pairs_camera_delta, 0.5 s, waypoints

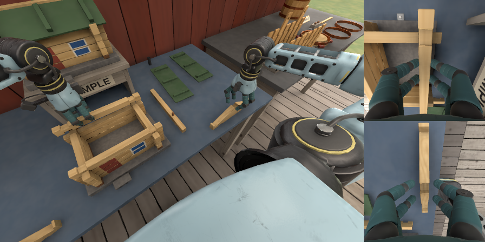R 230 -80 606, 0 58 81, 60 65 -46, 34, tips 19 -25 131, 19 25 131, -19 25 131, -19 -26 131. L -333 -13 487, 1 57 82, -58 -66 47, 15, tips 19 16 129, 19 -15 130, -19 -15 130, -19 16 130. Base. Camera 1337, 0 -58 -82

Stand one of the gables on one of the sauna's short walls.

R: position x=+1 y=+16 z=+22 rotation rx=+0.0 ry=-0.2 rz=-0.2 grip=+1 thumb thumb_x=+0 thumb_y=+0 thumb_z=+0 index index_x=+0 index_y=+0 index_z=+0 middle middle_x=+0 middle_y=-1 middle_z=+0 ring ring_x=+0 ring_y=+0 ring_z=-1 | L: position x=+2 y=+12 z=+17 rotation rx=+0.0 ry=+0.2 rz=-0.1 grip=-15 thumb thumb_x=+0 thumb_y=-24 thumb_z=-12 index index_x=+0 index_y=+39 index_z=-28 middle middle_x=+0 middle_y=+39 middle_z=-27 ring ring_x=+0 ring_y=-37 ring_z=-23 | base forward=+0 left=+0 turn_left=+0.0
